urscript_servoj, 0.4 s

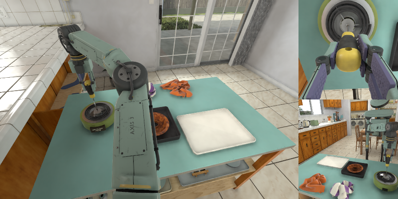R joints 24 108 -92 53 -75 99 43, 876 39 251, 0 0 -100, -23 -97 0, 31. Torso joints 608. Base. Head -22 40. Camera 234 -32 643, 71 -29 -64, -37 -93 0
servoj([0.4188, 1.8799, -1.6042, 0.9267, -1.3043, 1.7324, 0.7523])
rq_move(189)
set_torso([0.608])
set_base([0.000, 0.000, 0.0000])
set_head([-0.3829, 0.6978])

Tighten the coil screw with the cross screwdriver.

servoj([0.4094, 1.9000, -1.6642, 0.9198, -1.2519, 1.7007, 1.6881])
rq_move(253)
